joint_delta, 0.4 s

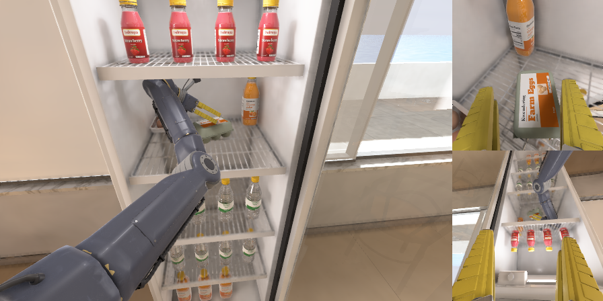R joints 151 5 -71 80 -109 122 -150, 348 119 523, 59 25 -77, -30 95 7, 110. L joints 76 2 48 70 129 134 -111, 826 418 96, 70 -40 -59, -49 -87 1, 110. Camera 103 36 394, 80 34 -50, 39 -92 0

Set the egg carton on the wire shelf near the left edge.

L481486498501512496479500
